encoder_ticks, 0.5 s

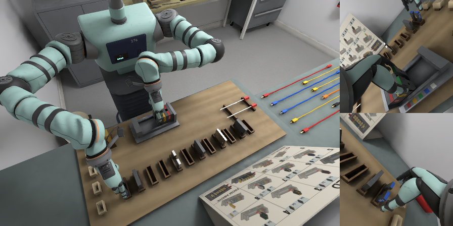R joints 100 63 -81 84 -127 70 -149, 675 -228 92, -1 0 -100, 100 1 -1, 52, tips 13 -5 104, 12 83 106, 5 37 62. L joints 98 35 -66 109 103 -120 132, 485 -17 95, -11 -1 -99, -99 0 11, 36, tips 13 -6 104, 12 -71 105, 5 -38 53. Torso joints 169. Camera 864 -145 646, -53 26 -81, 45 89 -1
3181,2769,1125,3006,606,2839,352,52,13,-5,104,12,83,106,5,37,62,3169,2452,1303,3293,3223,679,3553,36,13,-6,104,12,-71,105,5,-38,53,169

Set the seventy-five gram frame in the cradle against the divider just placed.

3180,2767,1125,3004,607,2839,351,53,13,-5,104,12,84,105,5,37,62,3151,2462,1289,3330,3171,681,3573,21,14,-23,103,14,-56,104,5,-38,53,169
